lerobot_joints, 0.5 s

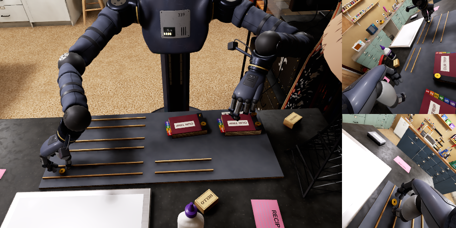R joints 71 32 -65 57 33 -105 104, 659 -395 802, 0 0 -100, 2 -100 0, 26, tips 15 26 124, 24 67 125, 6 67 126, -10 40 66, -21 39 60. L joints 68 49 -52 106 73 -77 12, 560 185 920, 0 0 -100, -80 60 0, 26, tips 15 -27 124, 23 -67 125, 6 -68 125, -10 -40 66, -21 -39 60. Torso joints 571. Base. Camera 1180 -25 1491, -74 -1 -68, 2 100 -4
{"right_j1.pos": 71.4, "right_j2.pos": 32.2, "right_j3.pos": -65.3, "right_j4.pos": 57.4, "right_j5.pos": 33.2, "right_j6.pos": -104.8, "right_j7.pos": 104.3, "right_grip.pos": 27, "right_thumb_x.pos": 15.1, "right_thumb_y.pos": 26.0, "right_thumb_z.pos": 124.4, "right_index_x.pos": 23.8, "right_index_y.pos": 66.9, "right_index_z.pos": 125.3, "right_middle_x.pos": 5.9, "right_middle_y.pos": 67.0, "right_middle_z.pos": 125.6, "right_ring_x.pos": -9.7, "right_ring_y.pos": 40.1, "right_ring_z.pos": 66.0, "right_little_x.pos": -21.5, "right_little_y.pos": 38.8, "right_little_z.pos": 59.7, "left_j1.pos": 67.7, "left_j2.pos": 49.5, "left_j3.pos": -52.3, "left_j4.pos": 105.8, "left_j5.pos": 73.0, "left_j6.pos": -76.7, "left_j7.pos": 12.2, "left_grip.pos": 27, "left_thumb_x.pos": 15.3, "left_thumb_y.pos": -26.5, "left_thumb_z.pos": 124.2, "left_index_x.pos": 23.4, "left_index_y.pos": -67.1, "left_index_z.pos": 125.5, "left_middle_x.pos": 6.2, "left_middle_y.pos": -67.6, "left_middle_z.pos": 125.2, "left_ring_x.pos": -9.9, "left_ring_y.pos": -40.4, "left_ring_z.pos": 65.8, "left_little_x.pos": -21.1, "left_little_y.pos": -39.4, "left_little_z.pos": 59.9, "t1.pos": 570.7, "forward.pos": 0.0, "left.pos": 0.0, "turn_left.pos": 0.0}

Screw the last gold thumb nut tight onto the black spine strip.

{"right_j1.pos": 69.5, "right_j2.pos": 32.2, "right_j3.pos": -65.3, "right_j4.pos": 57.4, "right_j5.pos": 32.6, "right_j6.pos": -102.5, "right_j7.pos": 104.4, "right_grip.pos": 27, "right_thumb_x.pos": 14.7, "right_thumb_y.pos": 25.8, "right_thumb_z.pos": 124.0, "right_index_x.pos": 23.8, "right_index_y.pos": 67.0, "right_index_z.pos": 125.2, "right_middle_x.pos": 5.9, "right_middle_y.pos": 67.1, "right_middle_z.pos": 125.7, "right_ring_x.pos": -9.7, "right_ring_y.pos": 40.2, "right_ring_z.pos": 65.2, "right_little_x.pos": -20.9, "right_little_y.pos": 38.9, "right_little_z.pos": 58.9, "left_j1.pos": 67.7, "left_j2.pos": 49.4, "left_j3.pos": -52.3, "left_j4.pos": 105.8, "left_j5.pos": 72.9, "left_j6.pos": -76.7, "left_j7.pos": 12.2, "left_grip.pos": 27, "left_thumb_x.pos": 15.4, "left_thumb_y.pos": -26.5, "left_thumb_z.pos": 124.1, "left_index_x.pos": 23.4, "left_index_y.pos": -67.2, "left_index_z.pos": 125.5, "left_middle_x.pos": 6.2, "left_middle_y.pos": -67.7, "left_middle_z.pos": 125.1, "left_ring_x.pos": -9.9, "left_ring_y.pos": -40.5, "left_ring_z.pos": 65.0, "left_little_x.pos": -21.7, "left_little_y.pos": -39.3, "left_little_z.pos": 59.2, "t1.pos": 570.7, "forward.pos": 0.0, "left.pos": 0.0, "turn_left.pos": 0.0}
